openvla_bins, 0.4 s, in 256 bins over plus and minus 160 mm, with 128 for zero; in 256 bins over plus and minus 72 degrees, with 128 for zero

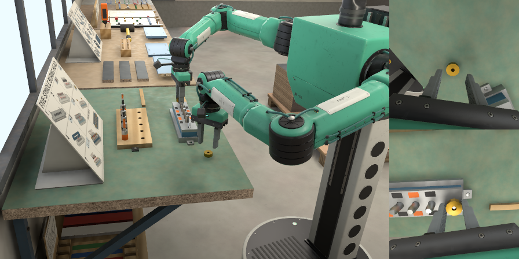R -58 -125 1566, -3 89 46, -31 -44 84, 29. L 45 41 1284, -4 89 46, -87 -26 43, 45. Base. Camera 675, 4 -89 -46

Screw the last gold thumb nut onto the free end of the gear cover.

128 128 128 128 128 128 0 129 142 135 128 126 127 104 128 128 128
